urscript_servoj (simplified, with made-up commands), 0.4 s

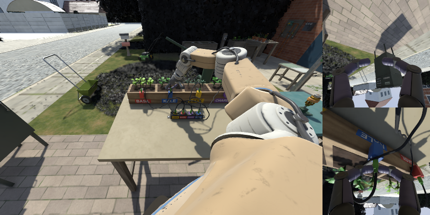R joints 109 62 -118 60 -54 7 16, 521 -612 950, 47 -11 -87, 25 97 0, 8, tips 0 -14 129, 0 11 130. L joints 47 122 -60 123 -36 4 9, 307 566 990, 57 3 -82, 7 99 8, 25, tips 0 21 130, 0 -20 130. Torso joints 484. Base. Head -46 40. Camera 79 -60 1363, 53 -55 -64, -72 -70 0
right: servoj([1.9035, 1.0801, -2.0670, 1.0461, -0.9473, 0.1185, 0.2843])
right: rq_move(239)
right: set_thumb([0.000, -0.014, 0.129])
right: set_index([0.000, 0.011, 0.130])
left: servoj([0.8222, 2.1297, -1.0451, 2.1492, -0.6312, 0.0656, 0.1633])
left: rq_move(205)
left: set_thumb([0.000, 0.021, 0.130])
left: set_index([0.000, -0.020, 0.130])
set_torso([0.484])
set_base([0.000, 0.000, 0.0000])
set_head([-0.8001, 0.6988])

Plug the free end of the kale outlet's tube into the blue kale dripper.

right: servoj([1.8943, 1.0802, -2.0681, 1.0449, -0.9407, 0.1210, 0.2853])
right: rq_move(255)
right: set_thumb([0.000, 0.009, 0.112])
right: set_index([0.000, -0.023, 0.098])
left: servoj([0.8220, 2.1304, -1.0436, 2.1500, -0.6321, 0.0659, 0.1642])
left: rq_move(206)
left: set_index([0.000, -0.021, 0.131])
set_base([0.000, 0.000, -0.0002])
